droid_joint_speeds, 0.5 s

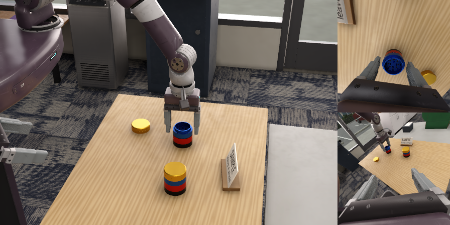R joints 75 41 13 144 68 52 -12, 242 -242 222, 58 65 -50, 69 -71 -12, 94. L joints -9 40 64 38 0 38 104, 500 119 53, 1 0 -100, -100 -9 -1, 72. Torso joints 855. Base. Camera 729 -942 807, -21 81 -54, 97 24 -2

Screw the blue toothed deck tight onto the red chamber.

[0.00, -0.03, -0.01, 0.02, -0.02, 0.01, 0.03, 0.00, 0.00, -0.02, 0.01, 0.00, 0.00, 0.02, 1.99, 0.66, -0.008, 0.000, 0.000, 0.000]
